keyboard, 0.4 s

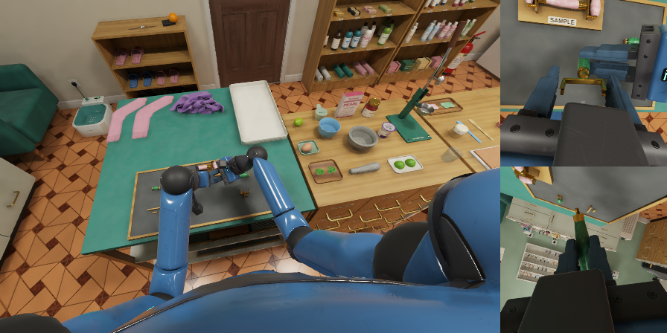R -163 691 396, -84 53 -13, 40 44 -81, 17. L -173 632 358, 2 87 49, 99 -8 9, 62. Base. Camera 839, 0 83 55, 100 0 0

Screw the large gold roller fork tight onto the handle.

R> x17 L> q4 l3 x22
